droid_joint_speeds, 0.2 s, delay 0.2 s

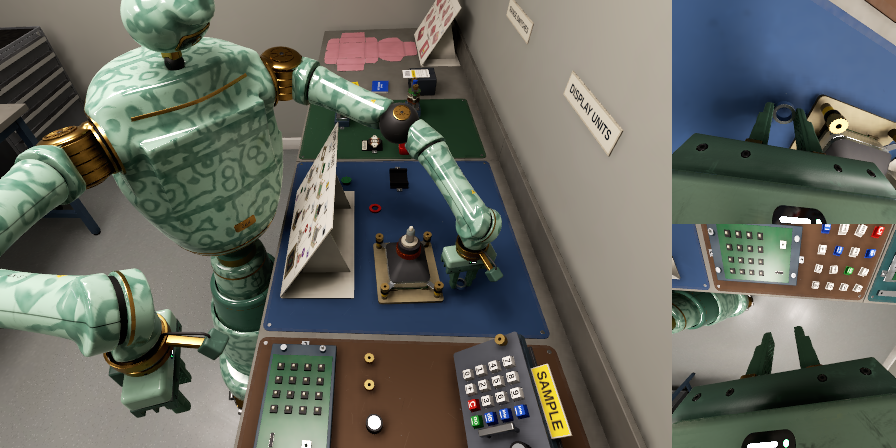R joints 108 47 -96 84 -120 117 116, 518 -299 312, 0 0 -100, 88 -47 0, 30. L joints 81 27 -109 42 123 -77 2, 588 327 40, 0 0 -100, -55 -83 0, 29. Torso joints 418. Base. Camera 837 -256 848, -55 44 -71, 66 75 -5

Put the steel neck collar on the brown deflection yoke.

[0.01, 0.00, 0.00, 0.00, 0.00, 0.01, 0.00, 0.73, 0.62, 0.40, -0.19, 0.99, 0.09, -0.26, 0.86, 0.78, -0.003, 0.000, 0.000, 0.00]
